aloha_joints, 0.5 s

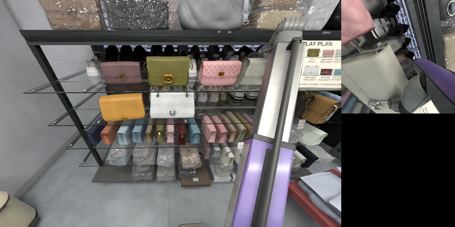R joints 30 132 314 2 -74 -35, 712 -380 1232, 21 -49 -85, 97 -1 25, 48, tips 14 18 122, 20 80 124, 4 80 123, -13 80 119, -28 81 106. Torso joints 348. Base. Head -2 33. Camera 44 168 1348, 84 -3 -55, -3 -100 0
[0.522, 2.307, 0.314, 0.031, -1.291, -0.614, 0.51, 0.014, 0.018, 0.122, 0.020, 0.080, 0.124, 0.004, 0.080, 0.123, -0.013, 0.080, 0.119, -0.028, 0.081, 0.106, 0.348, 0.000, 0.000, 0.000, -0.031, 0.580]

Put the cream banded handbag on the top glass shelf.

[0.520, 2.301, 0.316, 0.030, -1.290, -0.614, 0.57, 0.016, 0.014, 0.122, 0.020, 0.084, 0.124, 0.004, 0.083, 0.123, -0.013, 0.082, 0.119, -0.028, 0.085, 0.105, 0.347, 0.000, 0.000, 0.000, -0.032, 0.580]
